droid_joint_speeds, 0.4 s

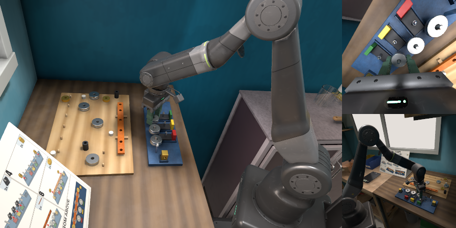R joints 4 41 87 0 52 7, 554 -100 894, 0 0 -100, 18 98 -1, 39. Torso joints 443. Base. Camera 335 555 1509, 18 -75 -64, -92 -36 17

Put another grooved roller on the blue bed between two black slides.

[0.00, 0.00, 0.00, 0.00, 0.00, 0.00, 0.53, 0.000, 0.000, 0.000, 0.000]
